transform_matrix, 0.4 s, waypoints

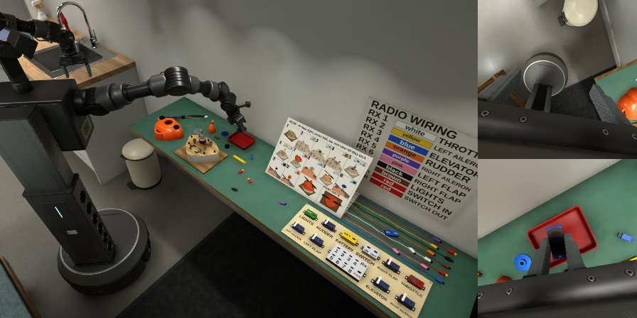R 169 -911 97, 17 -33 -93, -89 -46 0, 23. L 484 -41 289, 0 0 -100, 0 -100 0, 110. Base. Camera -1130 -758 1113, 72 -8 -69, -10 -99 0
right matrix: 0.426 -0.888 0.170 0.169 -0.824 -0.459 -0.333 -0.911 0.374 0.002 -0.928 0.097; gripper: 0.023
left matrix: 1.000 0.000 0.000 0.484 0.000 -1.000 0.001 -0.041 0.000 -0.001 -1.000 0.289; gripper: 0.110
base: 0.000 0.000 0.000

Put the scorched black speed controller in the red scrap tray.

right matrix: 0.425 -0.889 0.170 0.168 -0.825 -0.458 -0.332 -0.910 0.373 0.001 -0.928 0.083; gripper: 0.017
left matrix: 1.000 0.000 -0.001 0.484 0.000 -1.000 0.001 -0.041 -0.001 -0.001 -1.000 0.289
